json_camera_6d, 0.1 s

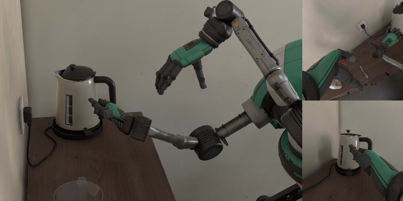R -184 73 1600, -71 43 56, -4 -82 57, 0, tips 64 95 80, 23 80 105, 5 85 111, -13 78 106, -32 69 91. L 79 -39 1277, -4 89 45, 98 -5 19, 96, tips 15 12 123, 21 -106 124, 4 -106 125, -13 -107 122, -28 -104 102. Camera 893, 4 -89 -45
{"right": {"position": [-0.184, 0.073, 1.600], "rotation": [-0.704, -0.385, -0.597, -0.039, -0.818, 0.574], "gripper": 0.000, "thumb": [0.064, 0.095, 0.080], "index": [0.023, 0.080, 0.105], "middle": [0.005, 0.085, 0.111], "ring": [-0.013, 0.078, 0.106], "little": [-0.032, 0.069, 0.091]}, "left": {"position": [0.079, -0.039, 1.277], "rotation": [-0.197, -0.449, 0.871, 0.979, -0.053, 0.194], "gripper": 0.096, "thumb": [0.015, 0.012, 0.123], "index": [0.021, -0.106, 0.124], "middle": [0.004, -0.106, 0.125], "ring": [-0.013, -0.107, 0.122], "little": [-0.028, -0.104, 0.102]}}

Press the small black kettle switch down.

{"right": {"position": [-0.188, 0.075, 1.598], "rotation": [-0.722, -0.358, -0.591, -0.061, -0.819, 0.571], "gripper": 0.000, "thumb": [0.064, 0.095, 0.080], "index": [0.023, 0.081, 0.105], "middle": [0.005, 0.084, 0.111], "ring": [-0.013, 0.078, 0.106], "little": [-0.032, 0.069, 0.092]}, "left": {"position": [0.079, -0.039, 1.278], "rotation": [-0.197, -0.450, 0.871, 0.980, -0.052, 0.194], "gripper": 0.096, "thumb": [0.015, 0.012, 0.123], "index": [0.021, -0.106, 0.124], "middle": [0.004, -0.106, 0.125], "ring": [-0.013, -0.107, 0.122], "little": [-0.028, -0.104, 0.102]}}
